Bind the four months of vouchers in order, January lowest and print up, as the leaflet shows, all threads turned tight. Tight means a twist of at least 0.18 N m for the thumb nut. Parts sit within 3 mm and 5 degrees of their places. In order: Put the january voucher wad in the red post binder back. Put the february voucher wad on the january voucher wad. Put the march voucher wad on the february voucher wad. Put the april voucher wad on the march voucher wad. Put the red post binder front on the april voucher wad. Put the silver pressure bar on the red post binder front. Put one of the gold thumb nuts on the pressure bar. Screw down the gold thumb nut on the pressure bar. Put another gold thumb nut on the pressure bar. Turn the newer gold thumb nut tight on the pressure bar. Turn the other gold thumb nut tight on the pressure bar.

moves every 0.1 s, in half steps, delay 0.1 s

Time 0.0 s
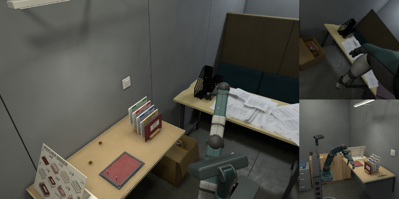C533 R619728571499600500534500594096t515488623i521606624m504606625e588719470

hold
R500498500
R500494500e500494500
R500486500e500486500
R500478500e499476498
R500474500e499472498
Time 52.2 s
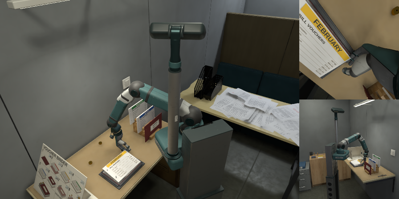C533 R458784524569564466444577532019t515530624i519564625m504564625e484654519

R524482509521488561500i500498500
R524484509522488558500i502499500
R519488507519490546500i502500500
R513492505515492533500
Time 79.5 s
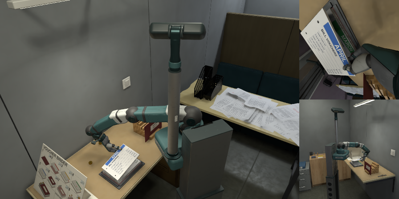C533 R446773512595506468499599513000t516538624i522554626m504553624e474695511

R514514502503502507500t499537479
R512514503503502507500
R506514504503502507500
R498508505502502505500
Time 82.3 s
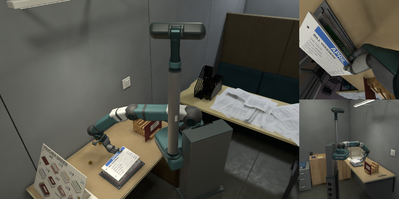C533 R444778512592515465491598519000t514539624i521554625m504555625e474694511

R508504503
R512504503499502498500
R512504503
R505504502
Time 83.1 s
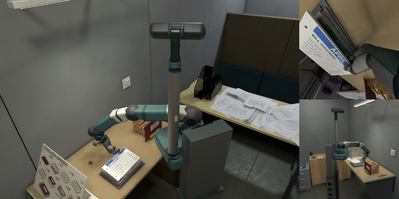C533 R445779512592514465492598519001t513539624i521554625m504555625e474695511

R507498501499502498500
R512498501501504497500
R508498503501504497500
R501500506501504497500
R494502507
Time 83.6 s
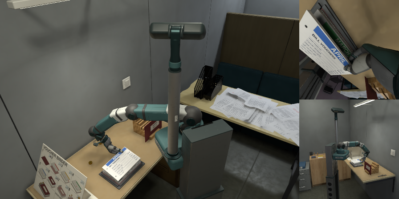C533 R447779512592513463494598520001t513539624i521553625m504555625e474695512

R494502505499502498500
R494500501499500498500t504537479
R499498498500500496500
R504498498
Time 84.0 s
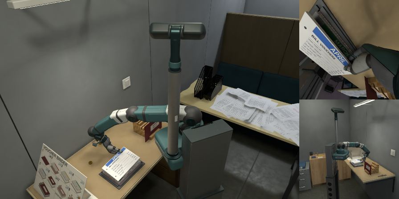C533 R445779512592512463496598521001t513539624i521553625m504555625e474699511

R506498499
R505498502500502500500
hold
hold
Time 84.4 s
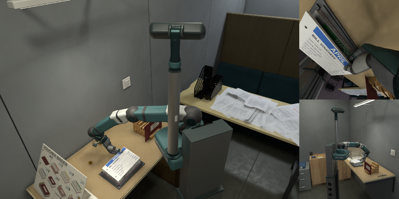C533 R446779512592511462497598521001t513539624i521554625m504555625e474698511

hold
R500500504501504497500
R497498503503506492500
R499496503506508489500
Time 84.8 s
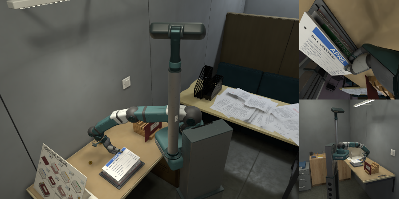C533 R445779512591510461500597523001t513539624i521553625m504555625e475701511

R503496501506508489500
R503496501505508491500t506537479i498473485
R502496504504506494500
R500500504
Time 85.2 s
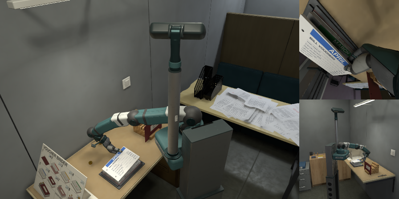C533 R445778512590505457507596527001t513539624i521553625m504556625e476706511

R499500503502502499500
R501500502
R501500502
hold
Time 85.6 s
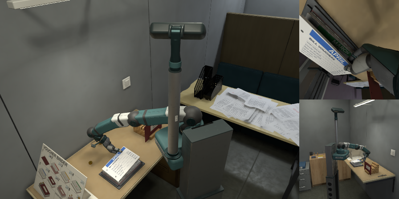C533 R445778512590505456508596527001t513539624i520554625m504556625e476707511

hold
hold
R507500510500502500500t506532484i499477488m501492497
R512500517500506500500t504525489i499481491m501495499
R515498524500506500500t503518493i499486494m501497499
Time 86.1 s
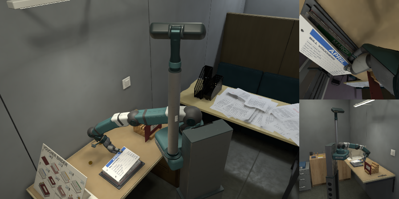C533 R446778513589505455508596527001t514539624i521554625m504556626e475704512

R519498527498506501500t501513495i499490496m500498499
R520496526499506503500t499510497i500492497
R520498524502506505500t498507498i500495498m500498499
R517498519504506514500t499503499i500498499m500499500
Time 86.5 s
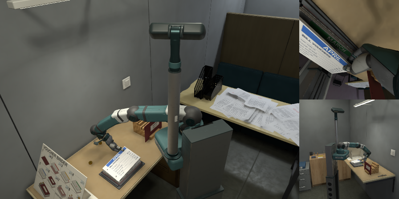C533 R449778517587507451507596527003t516537625i521554625m504557626e476697516

R516498512505504522500t500500499i499501500m500501500
R516498506508502527500t500497500i499503500m500503500
R513500505508502527500t500495500i499504500m500505500
R508500503507502521500t500493500i500508499m500508499
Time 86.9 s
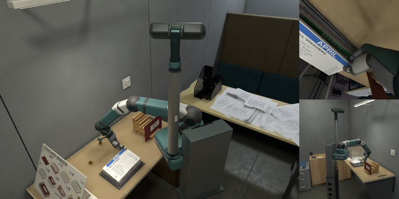C533 R452779519583524450492594532010t516534624i520558626m504560626e476679518

R503498503505502515500t500495500i501507499m500504499
R500498500t500498500i501506500
R499500498i501503500m500499500
R500500496t499500500i501500500
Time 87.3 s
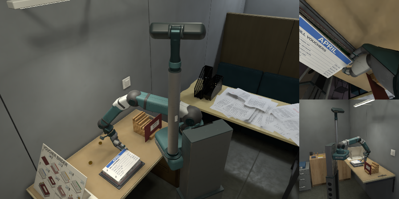C533 R453779520581531450486593534021t516530624i521567625m504564625e477674518

R503500497501500502500i501498500
R507500501501500508500m500499500
R511502506505502515500i500497500
R516506511508504527500i500496499
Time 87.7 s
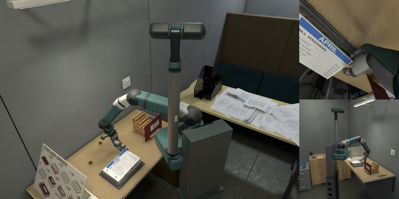C533 R454780520579536451481591536020t515530624i522566626m504563625e478670518

R519506513513504538500
R520502515512500547500i499496499
R521496513513492549500i499497500
R520488511512480552500
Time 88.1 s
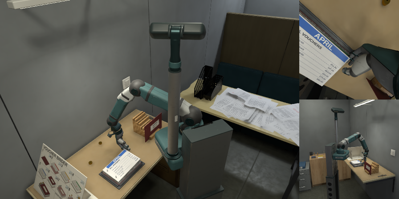C533 R457782523564562456455578544018t515530624i521563625m504563625e485652519

R520482506516472554500
R520480506517470554500i500501500
R520482506520470550500
R517488508518476540500
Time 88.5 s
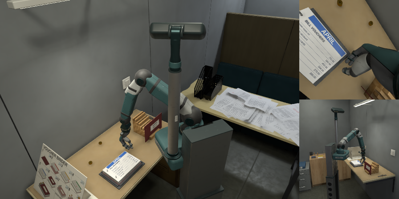C533 R461779525543587477422549539018t515530624i521562625m504563625e494637517

R511492506514482527500
R505496502508490514500
hold
R500500500
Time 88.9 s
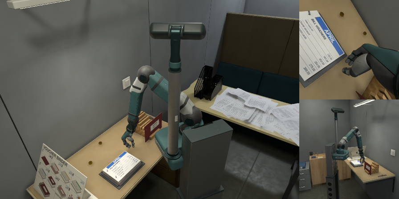C533 R462778526533594487413535535018t515530624i521563625m504563625e496634516

hold
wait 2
R499500498
hold
hold
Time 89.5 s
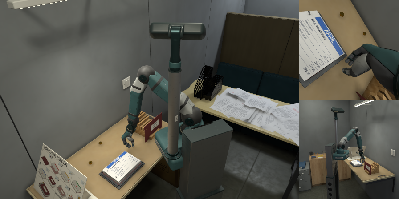C533 R462778526533593487413536535018t515530624i521563625m504563625e496635516

hold
R506474504i500501500m500501500
R512446512502502504500
R527422532505504506500
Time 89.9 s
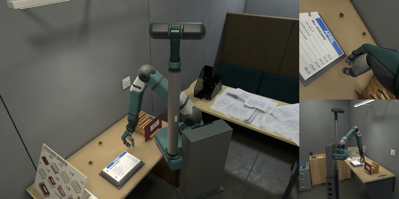C533 R463773527532594487413535535019t515530624i521564625m504564625e500630515

R544410550509506509500
R556406567511510510500
R565412576512512512500
R574428587516514511500
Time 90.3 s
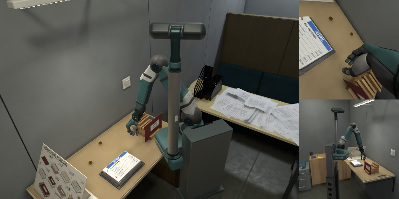C533 R473754539524597493413525543019t515530624i521564625m504564625e519616514

R581450597520516511500
R587476606522516510500
R590498609526518508500
R591510610527518506500
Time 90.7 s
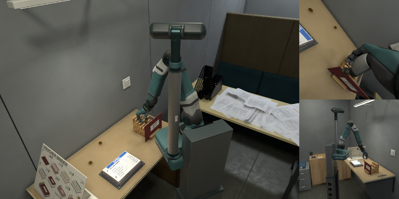C533 R490747559516599505418510556019t515530624i521564625m504564625e532612518

R590514609528518503500
R586512599527516501500
R576512586524514500500
R558510566519510498500
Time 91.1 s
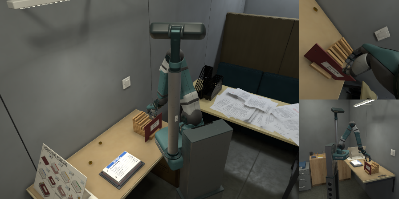C533 R506750578515597520425498566019t515530624i521564625m504564625e536615528

R541508547514506498500
R525504526
hold
hold
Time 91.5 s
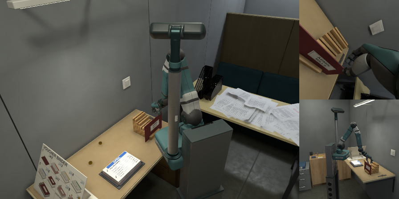C533 R511751585517595526427495568019t515530624i521564625m504564625e537616532

R503500501500500500500
hold
R500500500
R500508500
R500522500
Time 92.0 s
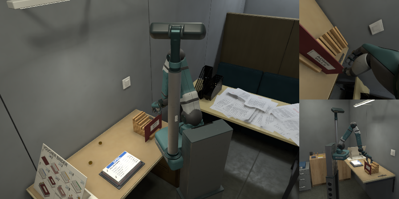C533 R512751585517595526427495568019t515530624i521564625m504564625e537617532

R498532501
R499534503
R500532500
R501530497
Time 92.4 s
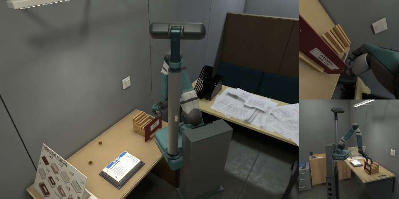C533 R512758585517595526427495568019t515530624i521564625m504564625e534622539

R499522498
R500510500
hold
hold
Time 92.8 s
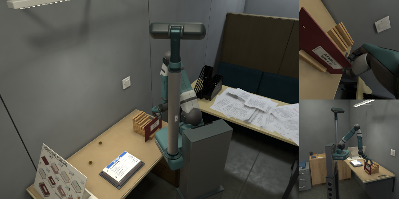C533 R511761585517595526427495568019t515530624i521564625m504564625e532624541

Rt500505500i500496500m500495500
hold
Rt500505500i500496500m500495500
Rt500505500i500496500m500495500
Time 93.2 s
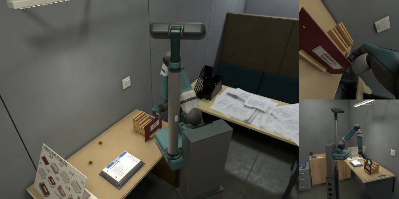C533 R511761585517595526427495568010t515535624i521560625m504559625e532624541

Rt500504500i500496500m500495500
Rt500504500i500496500m500495500
Rt500505500i500496500m500495500
Rt500500499i500495500m500500499
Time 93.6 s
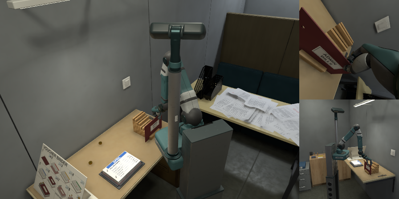C533 R511761585517595526427495568002t515538625i521555625m504555626e532624541

Rt500500499i500495500m500500499
Rt502516495i499493497m500493497
Rt504531487i499485492m501488495
Rt506540478i498478487m501486493
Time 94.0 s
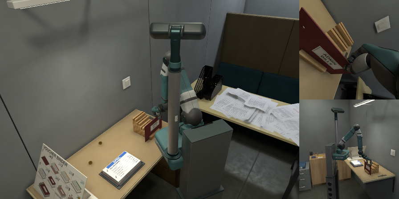C533 R511761585517595526427495568000t515540624i522552625m504554626e532624541

Rt505538479m501485492
hold
hold
Rt507537479
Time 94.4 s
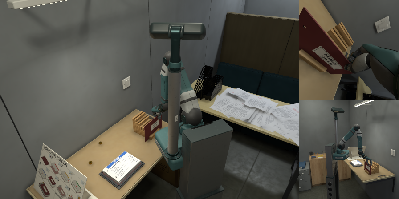C533 R511761585517595526427495568000t514541624i521552625m501554625e532624541

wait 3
R503498503
Rm504484491
hold
hold
R500476500505494496500
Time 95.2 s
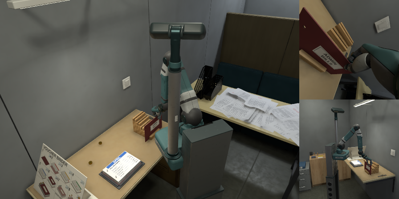C533 R512760585517595526427495568000t515541624i521552625m505554626e533624541

R498452496507488492500
R488434483500486491500
R471432469487486490500
R443454447467486486500
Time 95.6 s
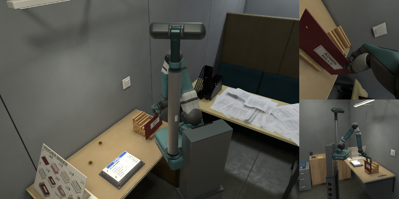C533 R510750583520594529421498562000t515541624i521552625m505553625e537615528

R419484422449486479500
R405502411444486473500
R398508405446486467500
R397516402450486461500
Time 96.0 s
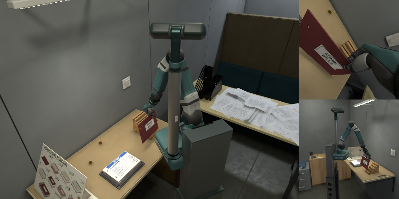C533 R495747567533594499417529548000t515541624i521552625m505553625e530614522

R396524400454488457500
R396530400459488453500
R399534401466488449500
R403536401471488445500
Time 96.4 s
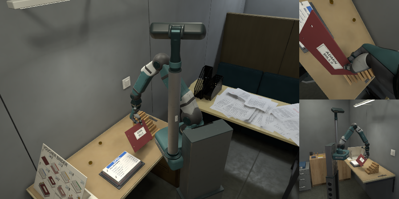C533 R474751547561576476429565526000t516541624i521553625m505552625e507627523

R407538406476490443500
R408538408482490440500m500487493
R412538412489492441500
R425536420494492448500
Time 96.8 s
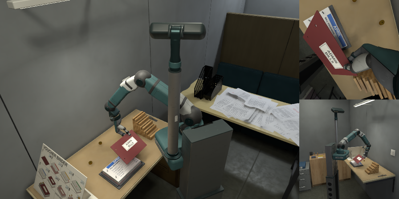C533 R455757526587540472460591509000t516541624i521553625m503551624e482656517

R437532434497494453500
R454524451499494463500
R468518464500496471500
R484512479501498482500
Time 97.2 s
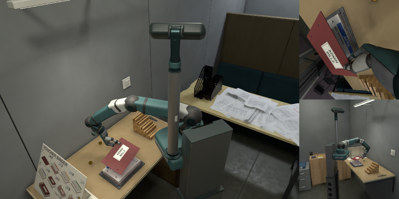C533 R442761513596512476489599506000t516541624i521554625m502550624e473689509

Rt503537479i498476486
hold
hold
hold
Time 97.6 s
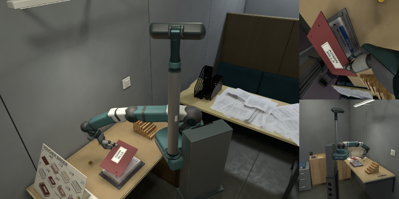C533 R440762511597507477494600506000t516541624i521554625m502550624e473695508

hold
hold
R498500501
hold
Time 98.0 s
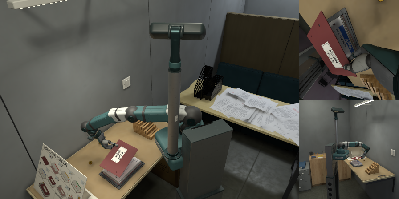C533 R440762511597507477494600506000t516541624i521554625m502550624e474696509

hold
R503500501t502536480m503488493
hold
R503502501500502500500
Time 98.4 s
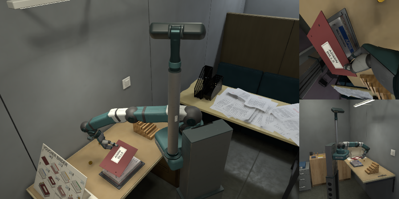C533 R440762511597507477494600506000t516541624i521554625m503550624e474696508

R503512501505506498500
R504520500507508497500
R506524499507508497500
R504522500508508499500
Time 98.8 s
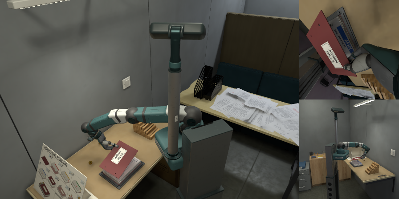C533 R441765511596506473496599510000t516541624i521554625m503551624e474699509

R508520503507508497500
R509516505505506496500
R508514507503506497500t501536480
R508512507504506494500
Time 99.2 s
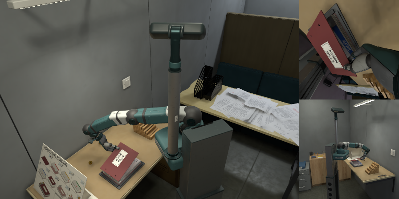C533 R442769511595505469499599515000t516541624i521554625m503551624e475702509

R513512505506508493500
R517512503504506494500
R518514505503504497500
R513518505500502500500
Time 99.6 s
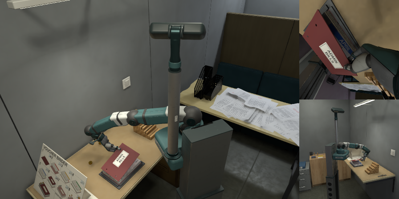C533 R445772512593502464504598517000t515541624i521553625m503551625e475703511

R506522504
R500520504499500503500i498477487m502486491
R494512505
hold
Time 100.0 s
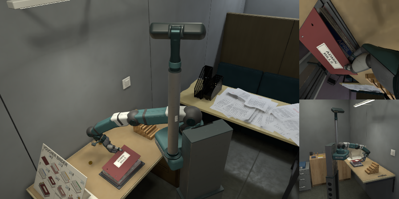C533 R446776513593503464504598517000t515541624i521553624m504552625e476707511

R501500502
R507500501
R511500500502502499500
R510500498
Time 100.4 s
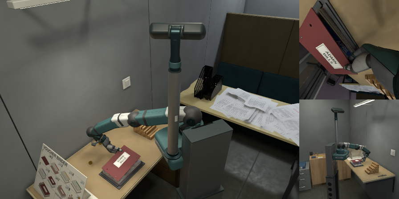C533 R446776513593503464504598517000t515541624i521553624m505553625e475705512

R502500495500500500500
R496500495
R495500498
R496500502
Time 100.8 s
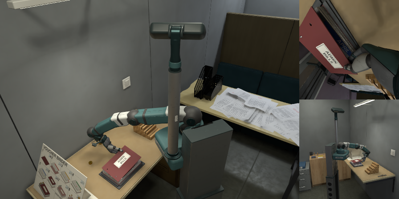C533 R446776512593503464504598518000t515541624i521553624m505553625e475705511

R499500503502502499500
R499500503
R496500502502502499500
R495500502504502498500
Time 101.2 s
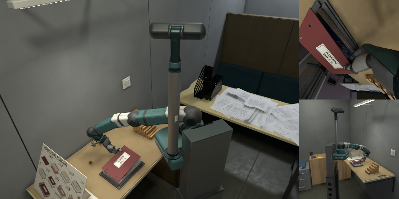C533 R446776513593503463504598518000t515541624i521553624m505553625e476708511

R495500502504504500500
R496498502504504500500
R501498502504504498500
R504500500504504498500
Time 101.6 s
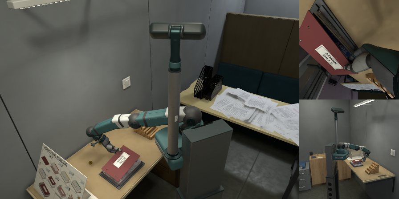C533 R445776513592504461505598521000t515541624i521553624m505553625e477710511

Ri498478488
R503500501502502499500
hold
hold
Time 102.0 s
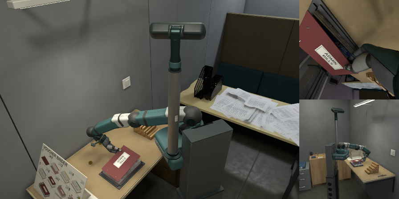C533 R445776513591503459507597523000t515541624i521553624m505553625e476708511

R498498501503502503500
hold
R497500499503502503500
R499502498
